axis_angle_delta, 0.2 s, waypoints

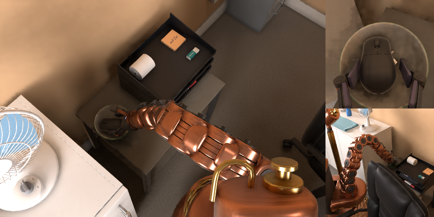R 447 469 519, 22 63 -74, 95 -32 0, 71. Camera -60 354 1752, 41 -6 -91, -9 -100 3

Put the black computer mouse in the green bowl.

position: 0.0 0.0 0.0; gripper: 7.3
